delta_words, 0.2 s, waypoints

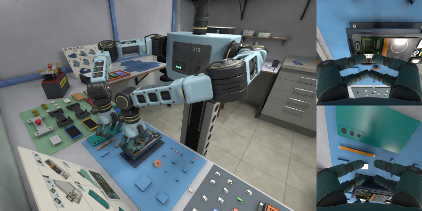R -207 462 503, 13 99 -7, 43 1 90, 17, tips 19 -17 109, 19 16 109, -19 17 109, -19 -17 109. L -79 450 412, 10 99 -10, 67 0 74, 11, tips 19 13 109, 19 -14 109, -19 -6 108, -19 6 107. Base. Camera 506, 0 52 86, 100 0 0

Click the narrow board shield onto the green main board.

R away 1 tipaway 0 close 1t500501500i500500500m500499500r500501500 L right 1 down 6 tipnear 1 ccw 1 tipright 1 close 11t500494496i500510493m500505497r500495497 B500500500
